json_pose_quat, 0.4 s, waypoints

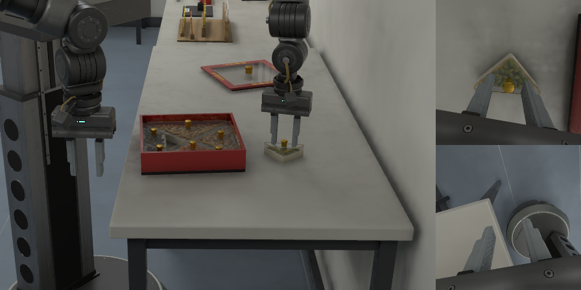R 426 -323 112, 0 0 -100, -81 -59 0, 38. L 555 174 46, 0 0 -100, -92 -40 0, 38. Base. Camera 1353 -1123 691, -56 73 -40, 79 62 2
{"right": {"position": [0.426, -0.323, 0.112], "rotation": [0.001, -0.892, 0.452, 0.001], "gripper": 0.038}, "left": {"position": [0.555, 0.174, 0.046], "rotation": [0.001, 0.836, -0.548, -0.002], "gripper": 0.038}, "base": [0.000, 0.000, 0.000]}

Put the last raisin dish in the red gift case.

{"left": {"position": [0.555, 0.174, 0.044], "rotation": [0.000, 0.834, -0.552, -0.001], "gripper": 0.009}}
